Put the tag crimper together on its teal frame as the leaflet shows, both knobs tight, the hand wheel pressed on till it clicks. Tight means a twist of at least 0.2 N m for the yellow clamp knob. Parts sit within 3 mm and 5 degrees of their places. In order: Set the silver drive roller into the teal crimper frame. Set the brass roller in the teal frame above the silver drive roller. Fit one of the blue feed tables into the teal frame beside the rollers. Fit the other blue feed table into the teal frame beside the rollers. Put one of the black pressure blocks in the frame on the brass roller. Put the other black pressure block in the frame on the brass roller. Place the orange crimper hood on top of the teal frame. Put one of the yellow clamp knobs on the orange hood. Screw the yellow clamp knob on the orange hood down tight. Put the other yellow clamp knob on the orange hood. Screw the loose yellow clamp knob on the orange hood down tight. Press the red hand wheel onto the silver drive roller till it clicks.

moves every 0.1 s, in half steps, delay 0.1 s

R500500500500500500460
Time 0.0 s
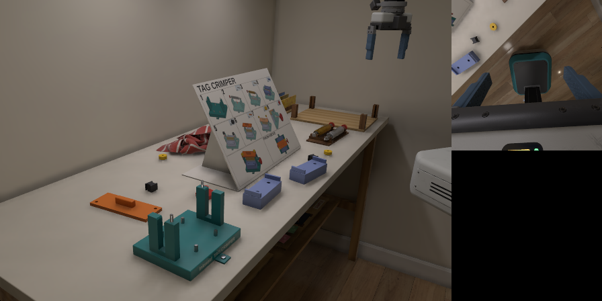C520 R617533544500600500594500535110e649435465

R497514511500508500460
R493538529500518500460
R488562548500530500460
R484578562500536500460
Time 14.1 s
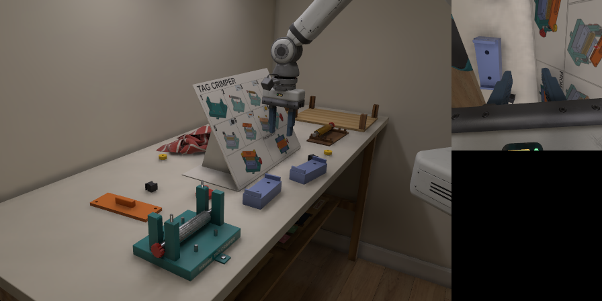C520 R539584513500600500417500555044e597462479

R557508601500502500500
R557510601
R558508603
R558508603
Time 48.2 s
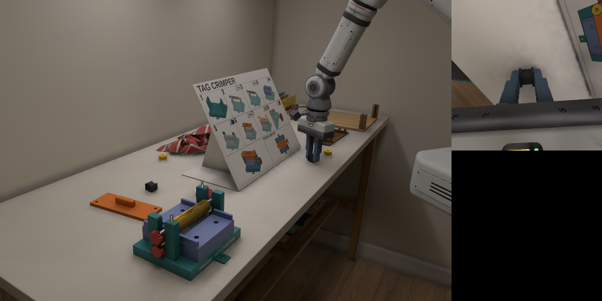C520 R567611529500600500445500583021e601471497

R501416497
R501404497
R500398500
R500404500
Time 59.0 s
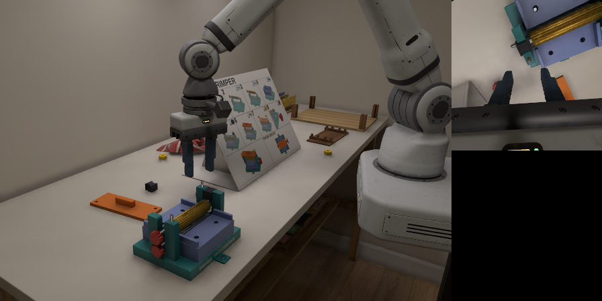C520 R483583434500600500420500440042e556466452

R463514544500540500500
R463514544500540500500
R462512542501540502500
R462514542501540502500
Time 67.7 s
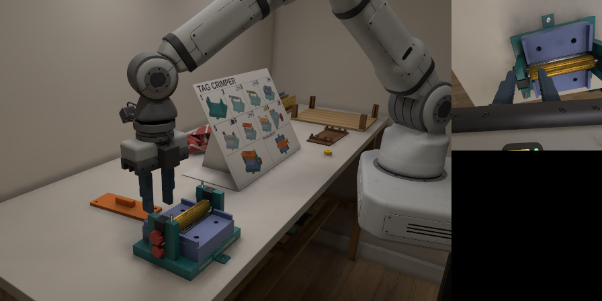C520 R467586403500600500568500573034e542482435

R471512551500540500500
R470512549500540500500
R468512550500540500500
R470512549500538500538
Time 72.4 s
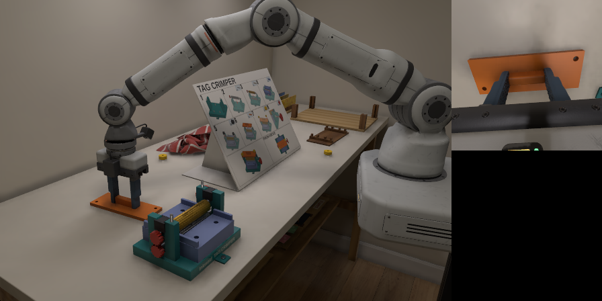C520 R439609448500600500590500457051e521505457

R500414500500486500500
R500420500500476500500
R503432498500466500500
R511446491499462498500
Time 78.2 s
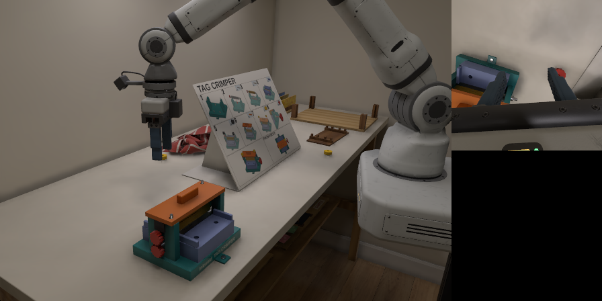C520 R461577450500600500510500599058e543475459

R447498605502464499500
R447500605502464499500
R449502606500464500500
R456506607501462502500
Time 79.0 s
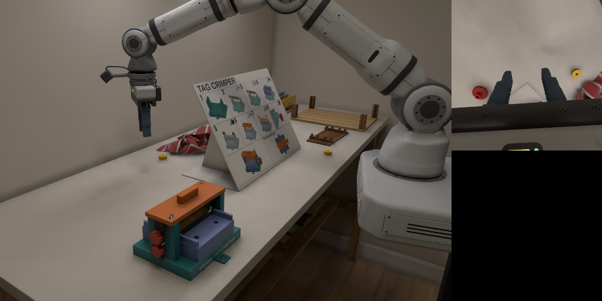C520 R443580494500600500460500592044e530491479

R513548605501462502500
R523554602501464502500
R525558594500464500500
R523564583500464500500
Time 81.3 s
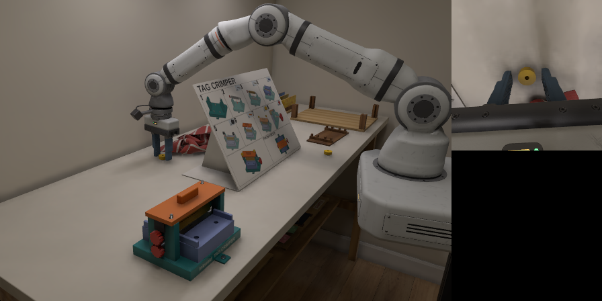C520 R448612528500600500423500563044e525508499

hold
R500498500500500500460
R500500500500500500460
R501500502500500500460
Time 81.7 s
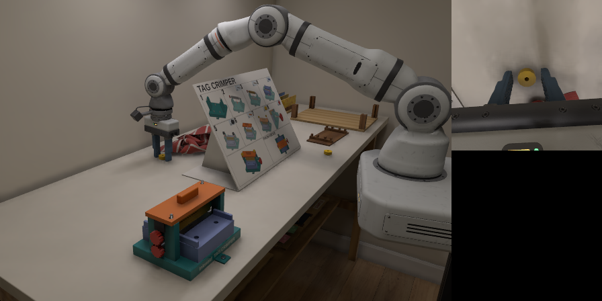C520 R448612528500600500423500563038e525509499

R501500502500500500467
hold
hold
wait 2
R503472489500496500500
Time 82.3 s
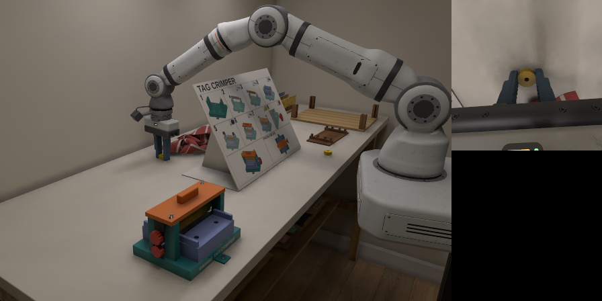C520 R448612528500600500423500563026e525509499

R504446475500490500500
R509436447500478500500
R515452425500466500500
R518464412500460500500
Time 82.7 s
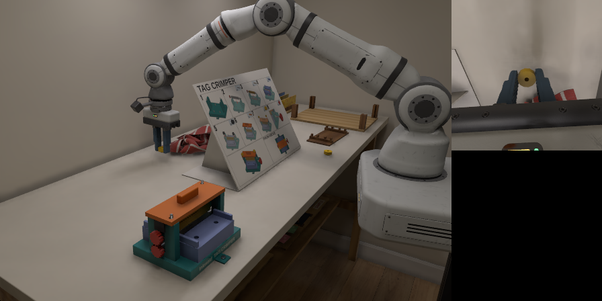C520 R449603521500600500417500555026e527502496

R516466409500458500500
R516468409500460500500
R516468409500460500500
R517468411500460500500
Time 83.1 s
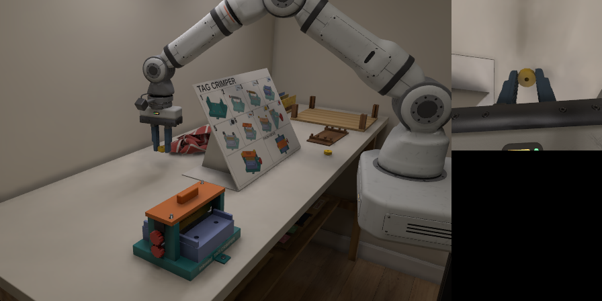C520 R452596503500600500404499529026e531492486

R517466411499458498500
R517468411499458498500
R517468411499460498500
R517468411500460500500
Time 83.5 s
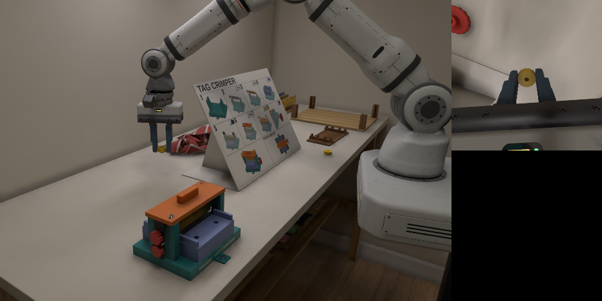C520 R456590485500600500400500500026e535484476

R516468409498460501500
R516468409498460501500
R517468411500460500500
R520470413500460500500
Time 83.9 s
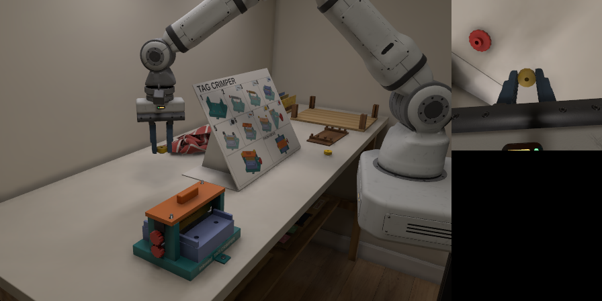C520 R459583467500600500404500472026e539478467

R524472416499460498500
R530476419499460498500
R539480423500460500500
R551486428500458500500
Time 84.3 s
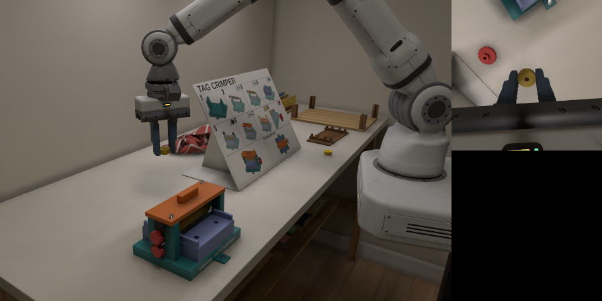C520 R464578450500600500416500446026e544474459

R560488435498458501500
R567492440497460499500
R574496443499460498500
R577500445500460500500
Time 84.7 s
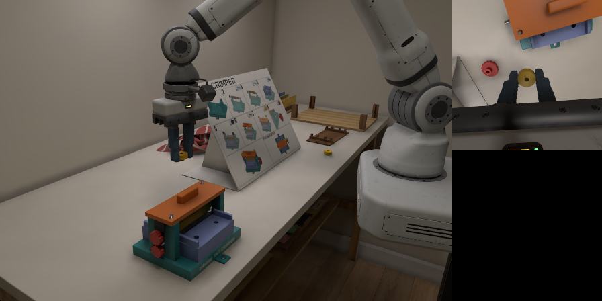C520 R476576436500600500434500425026e552468454

R573504450500464500500
R549518466500474500500
R521532484500484500500
R504530495
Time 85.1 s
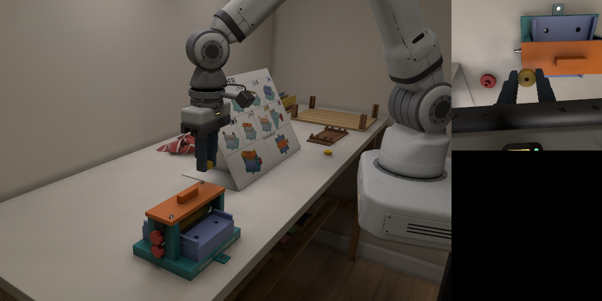C520 R489578428499600500453500412026e560463450

R500514500499498498500
hold
hold
hold
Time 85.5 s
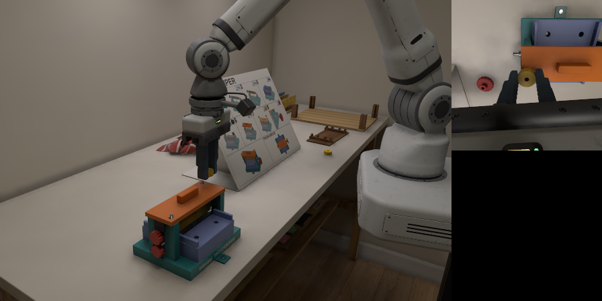C520 R489581428500600500454500411026e558464449

hold
R493502504
R488508507
R486512508
R491514505503500501500
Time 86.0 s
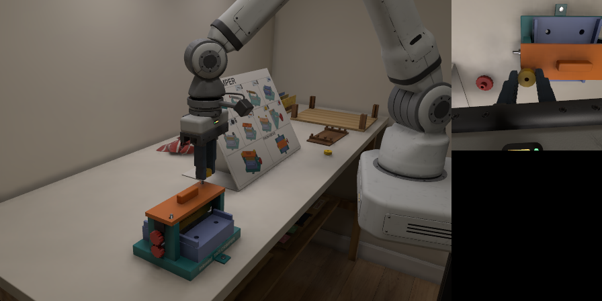C520 R487582428500600500454500411026e557465450

R495514503
R498516501
hold
hold
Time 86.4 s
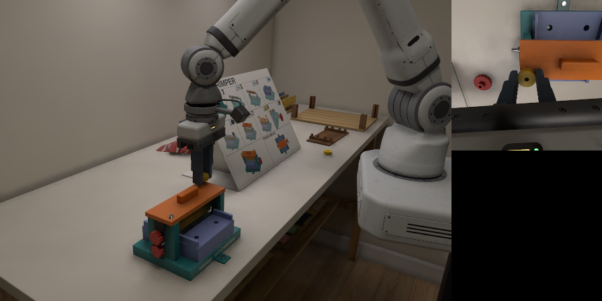C520 R486585429500600501454501411026e555467449

R500504500500546500500
R500504500500590500500
R500504500500616500500
R500504500500618500500
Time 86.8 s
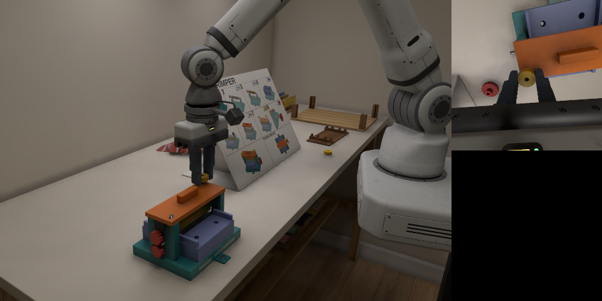C520 R486585429500600501431501428026e555467449

R500504500500618500500
R500504500500618500500
R500504500501618502500
R500504500501618502500
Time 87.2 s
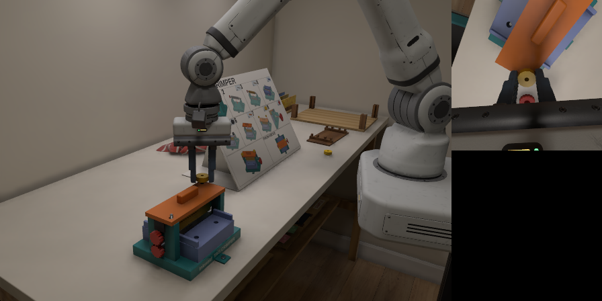C520 R486585429500600501400500500026e555467449

R500504500501618502500
R501504502500618500500
R501504502501618502500
R502504499501618502500
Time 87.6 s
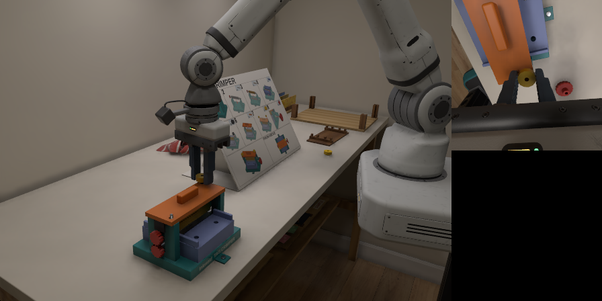C520 R486585429500600500431500572026e555467449

R502504499500618500500
R502504499500618500500
R502504499500618500500
R502504499500618500500
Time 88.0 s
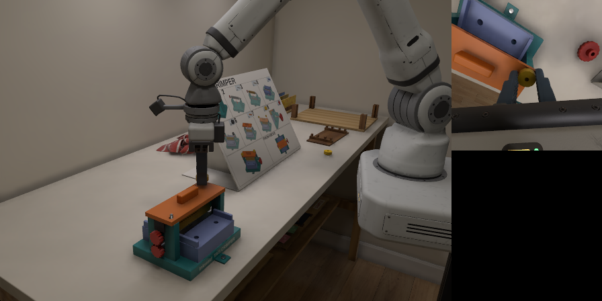C520 R486585429500600500505500600026e555467449

R502504499500618500500
R502504499500618500500
R502504499500618500500
R502504499500618500500
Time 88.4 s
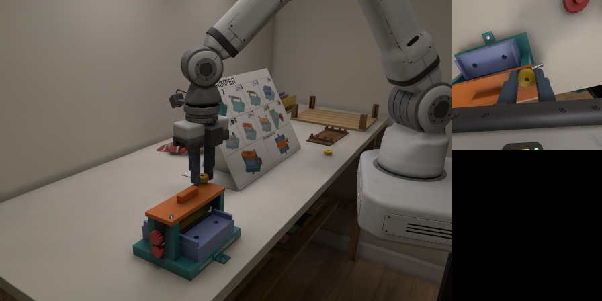C520 R486585429500600500576500565026e555467449

R502504499500618500500
R502504499500620500500
R502504499501620502500
R502504499501618502500
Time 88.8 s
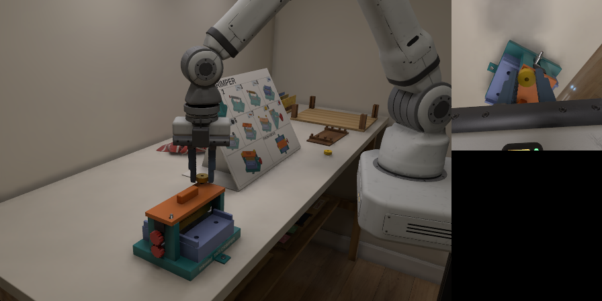C520 R486585429500600500599500490026e555467449

R499504498501618502500
R499504498500610500500
R499504498500574500500
hold
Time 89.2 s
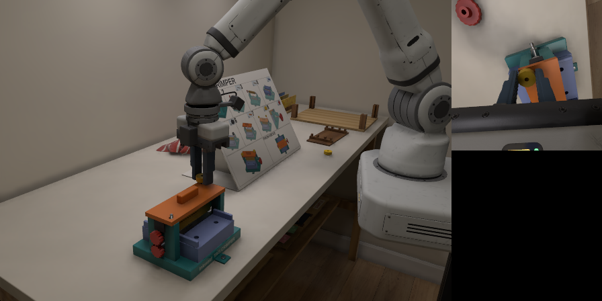C520 R486585429500600500562500422026e555467449

hold
hold
R500504500500502500510
R500504500500502500509
hold
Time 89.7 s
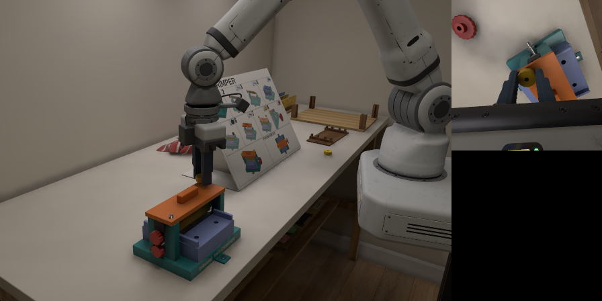C520 R486585429500600500551500414026e555467449

hold
R500498500500474500500
R500498500500430500500
R500498500500396500500
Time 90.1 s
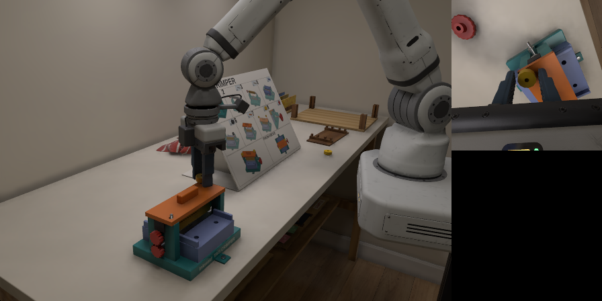C520 R486586429500600500555500417035e555467449

R502500499500384500500
R502500499500382500500
R500500500500382500500
R500500500500382500500
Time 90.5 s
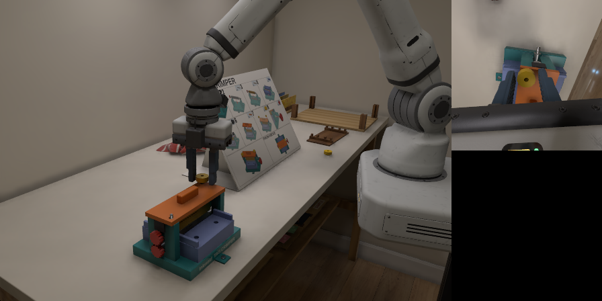C520 R486585429500600501597500478035e555467449

R500500500500382500500
R500500500500382500500
R500500500500380500500
R500500500500380500500
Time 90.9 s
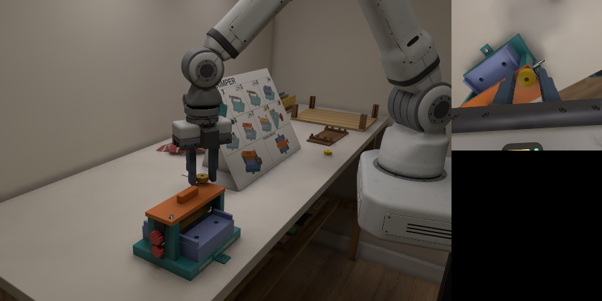C520 R486586429500600501583500556035e555467449

R500500500500382500500
R500498500500382500500
R500498500500382500500
R500500500502382499500
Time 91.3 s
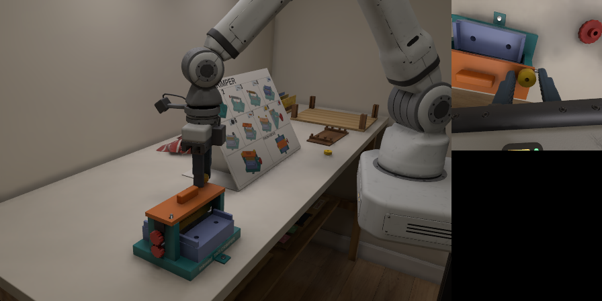C520 R486586429500600500515500599035e555467449

R500500500502382499500
R500500500500380500500
R500500500500380500500
R501500502500382500500
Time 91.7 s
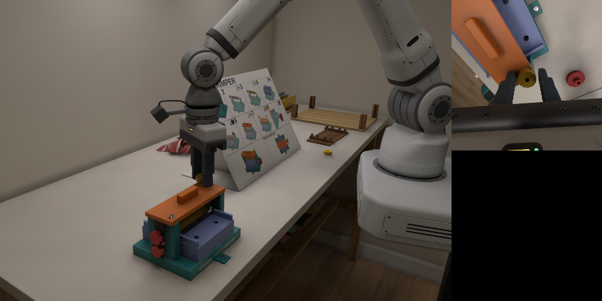C520 R486585429500600501437499578035e555467449

R500500500500382500500
R500500500500382500500
R500500500500382500500
R502500499500382500500
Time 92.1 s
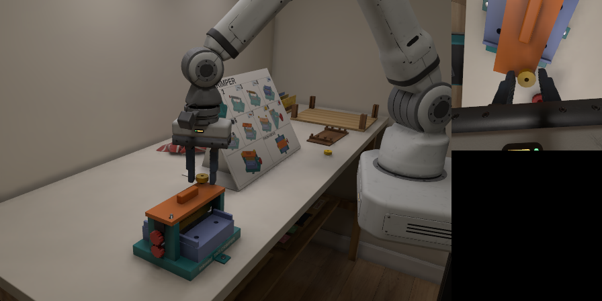C520 R486585429500600500400500506035e555467449

R500498500500380500500
R500498500500380500500
R500500500500382500500
R500500500500382500500
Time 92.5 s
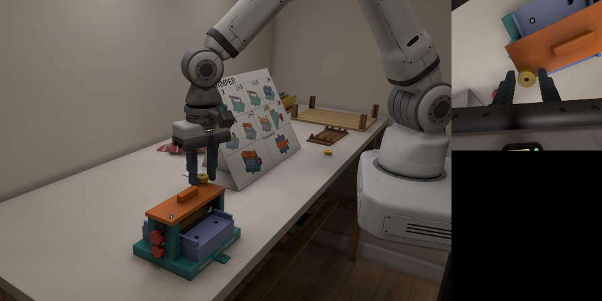C520 R486585429500600500428500431035e555467449

R500500500500382500500
R500500500500406500500
R500500500500450500500
hold
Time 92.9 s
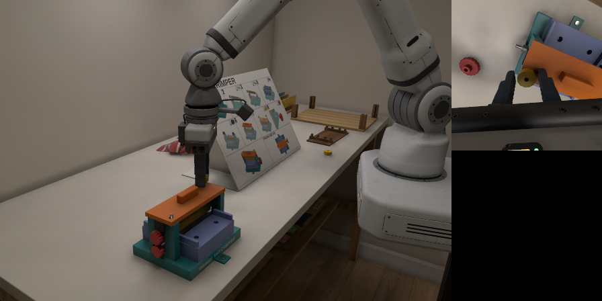C520 R486586429500600500496500400035e555467449

hold
R500500500500500500480
hold
hold
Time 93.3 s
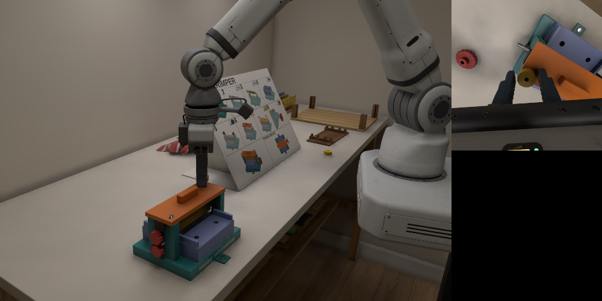C520 R486586429500600500504500400034e555467449

hold
R502498499
hold
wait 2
R502498499500546500500
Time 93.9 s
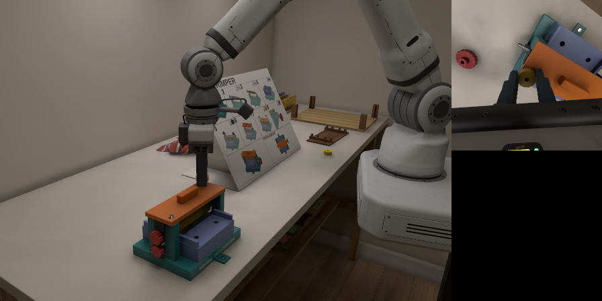C520 R486586429500600500503500400025e555467449

R502498499500592500500
R502498499500618500500
R502498499500620500500
R502498499500620500500
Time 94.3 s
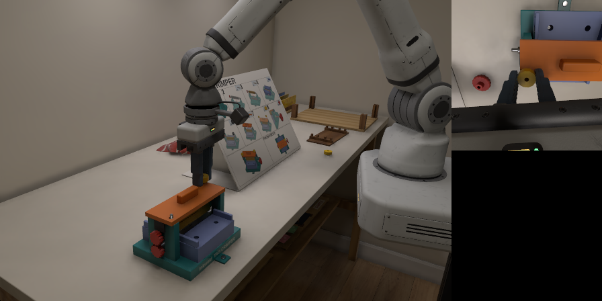C520 R486586429500600500446500416025e555467449

R502498499500620500500
R502498499500620500500
R502498499500622500500
R502498499500620500500
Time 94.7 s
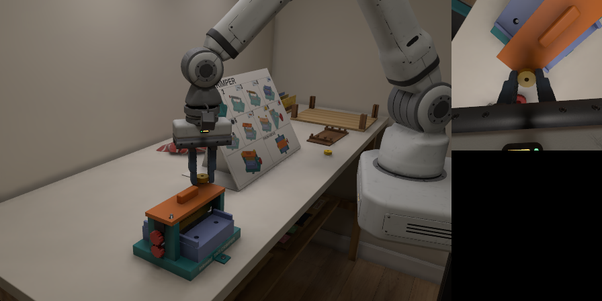C520 R486586429500600500402500482025e555467449

R502498499500620500500
R502498499500620500500
R500498500500620500500
R500498500500618500500
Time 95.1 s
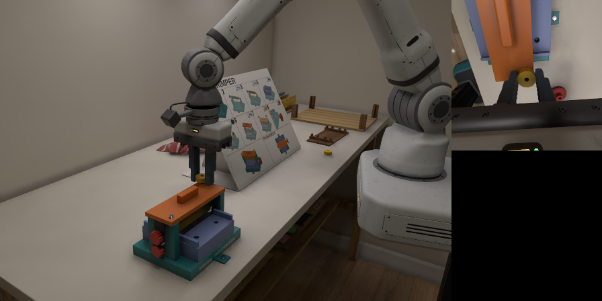C520 R486586429500600500421500561025e555467449

R500498500500618500500
R500498500500618500500
R500498500500620500500
R500498500500620500500
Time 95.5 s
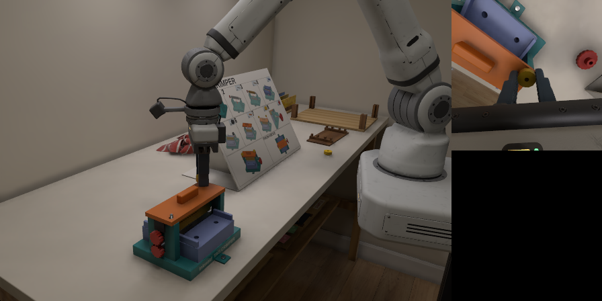C520 R486586429500600500491500600025e555467449

R500498500500620500500
R500498500500618500500
R500498500500618500500
R500498500500620500500
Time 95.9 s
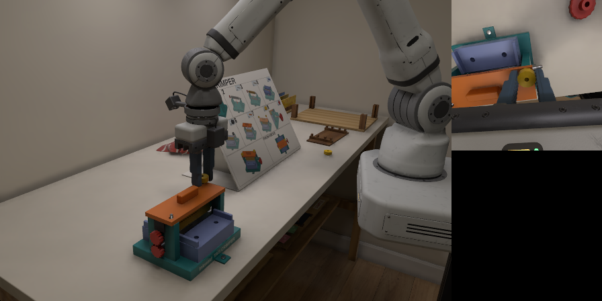C520 R486586429500600500567500574025e555467449

R500498500500620500500
R500498500500618500500
R500498500500618500500
R500498500500620500500
